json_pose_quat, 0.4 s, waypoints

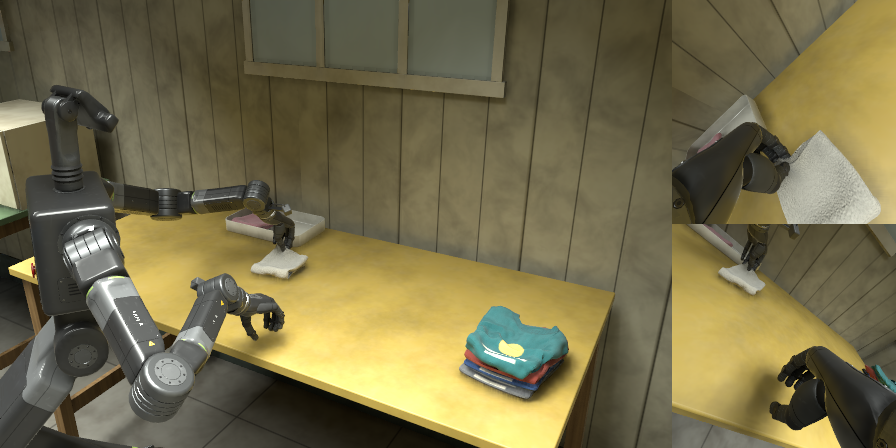R 381 -193 47, 15 8 -98, 89 42 17, 30, tips 15 24 125, 21 69 126, 4 69 125, -12 70 121, -27 72 109. L 598 205 55, -7 -4 -100, -88 -47 8, 0, tips 13 -49 120, 20 -60 126, 2 -59 126, -13 -52 121, -27 -54 110. Base. Camera -31 -1491 905, 40 83 -39, 90 -44 -2
{"right": {"position": [0.381, -0.193, 0.047], "rotation": [0.044, 0.531, 0.843, 0.076], "gripper": 0.030, "thumb": [0.015, 0.024, 0.125], "index": [0.021, 0.069, 0.126], "middle": [0.004, 0.069, 0.125], "ring": [-0.012, 0.070, 0.121], "little": [-0.027, 0.072, 0.109]}, "left": {"position": [0.598, 0.205, 0.055], "rotation": [0.035, 0.856, -0.515, -0.022], "gripper": 0.000, "thumb": [0.013, -0.049, 0.120], "index": [0.020, -0.060, 0.126], "middle": [0.002, -0.059, 0.126], "ring": [-0.013, -0.052, 0.121], "little": [-0.027, -0.054, 0.110]}, "base": [0.000, 0.000, 0.000]}

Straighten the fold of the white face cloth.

{"right": {"rotation": [0.044, 0.531, 0.843, 0.075], "thumb": [0.015, 0.025, 0.124], "little": [-0.027, 0.071, 0.109]}, "left": {"position": [0.590, 0.206, 0.069], "rotation": [0.035, 0.868, -0.495, -0.022], "thumb": [0.021, -0.077, 0.103], "index": [0.020, -0.034, 0.114], "middle": [0.004, -0.046, 0.120]}}
